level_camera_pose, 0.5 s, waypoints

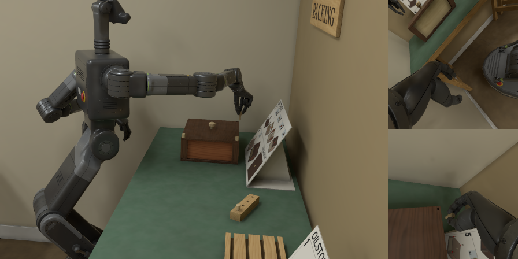R 244 591 2041, -1 100 0, 66 1 75, 7, tips 15 34 124, 24 54 125, 6 58 125, -10 43 56, -22 42 51. L -370 783 2153, 0 100 0, -93 0 36, 51, tips 15 -14 125, 24 -79 126, 6 -80 126, -10 -41 66, -22 -39 59. Base. Camera 766, 1 32 95, 100 -3 0
R561648760499600500566501575007t500500500i500500500m500500500r500500500l500500500 L408696788500600500407500536051t500500500i500500500m500500500r500500500l500500500 B500500500

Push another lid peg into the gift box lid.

R559651768500600500561500579000t501512496i499495498m500492496r500499501l501500500 Li500499500r500500499l500499500
